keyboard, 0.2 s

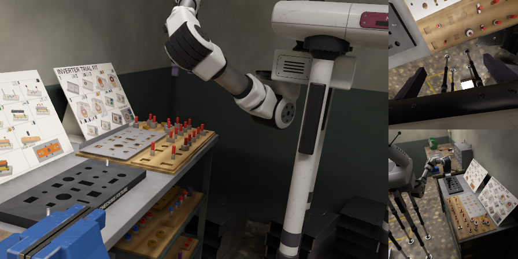R -24 125 1250, 0 100 0, 40 0 91, 110. Camera 1294, 2 25 97, 100 -9 0

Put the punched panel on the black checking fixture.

> d1 w2
